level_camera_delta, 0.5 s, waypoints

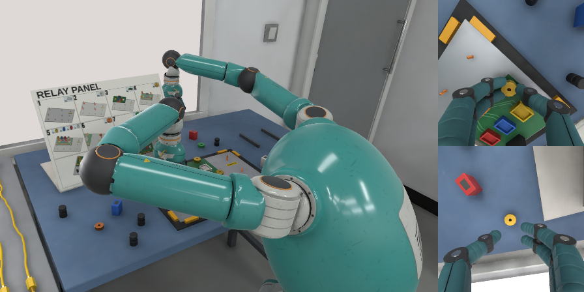R -150 559 1292, -1 100 -1, -88 -1 -47, 30, tips 0 -24 145, 12 23 146, -12 23 147. L -100 579 850, 0 100 0, -97 0 25, 13, tips 0 15 145, 12 -15 146, -12 -16 146. Base. Camera 623, 4 46 89, 100 -8 0

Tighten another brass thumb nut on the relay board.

R500500500t500500500i500499500m500500500 L503499502499624500487t500479490i500514494m500516494 B500500500
